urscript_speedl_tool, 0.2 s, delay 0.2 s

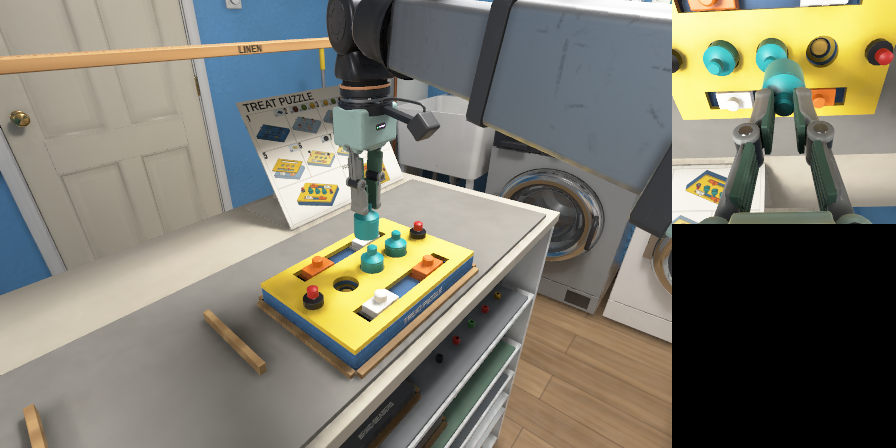R 34 215 484, 0 100 0, -71 0 -70, 14. Camera 387, -2 46 89, 100 4 0

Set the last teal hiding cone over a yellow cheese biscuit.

speedl(in_tool([0.000, 0.031, 0.104, 0.00, 0.00, 0.00]), a=5)
rq_move(255)
